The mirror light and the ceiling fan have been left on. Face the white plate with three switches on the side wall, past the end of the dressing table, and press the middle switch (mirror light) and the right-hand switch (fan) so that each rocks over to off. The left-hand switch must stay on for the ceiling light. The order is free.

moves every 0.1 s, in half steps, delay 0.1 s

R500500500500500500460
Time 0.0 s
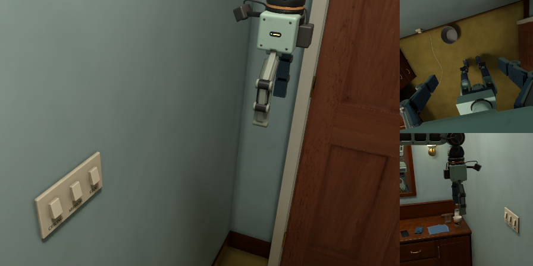C528 R537576424500600500537500593138e618510392

R488508497501500503460
R469522493503500507460
R448538485504500512460
R431548482507500516460
R423552481507500519460
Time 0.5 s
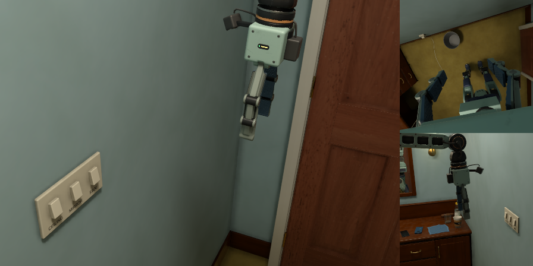C528 R531580423496600502537500593102e617510392

R416556480508500521460
R415556481508500521460
R415556481508500521460
R413554482508500521460
R414552483508500521470
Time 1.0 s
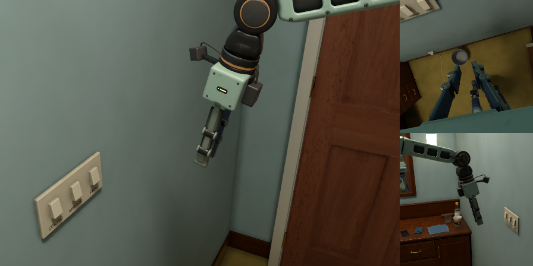C528 R506597417477597510537500593023e608512393

R413554482508500521500
R412552487508500521500
R408550489508500521500
R407548491508500521500
R412544495508500521500
